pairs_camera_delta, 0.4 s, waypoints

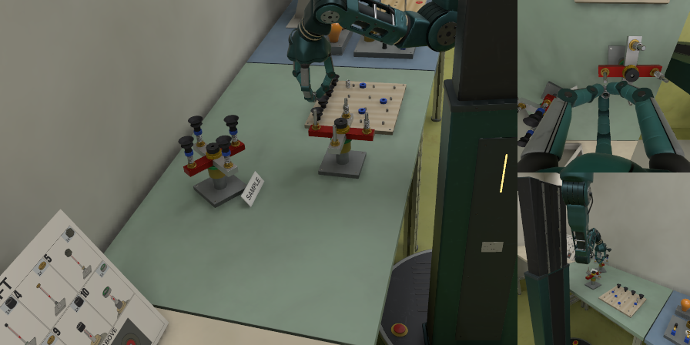R 125 -185 1378, 12 80 59, 66 38 -65, 8, tips 0 -9 152, 12 7 152, -12 7 152. Base. Camera 877, -12 -80 -59

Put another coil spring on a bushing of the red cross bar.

position x=+3 y=+14 z=+12 grip=-8 thumb thumb_x=+0 thumb_y=+8 thumb_z=-4 index index_x=-11 index_y=-6 index_z=-6 middle middle_x=+10 middle_y=-4 middle_z=-6 | base forward=+0 left=+0 turn_left=+0.0
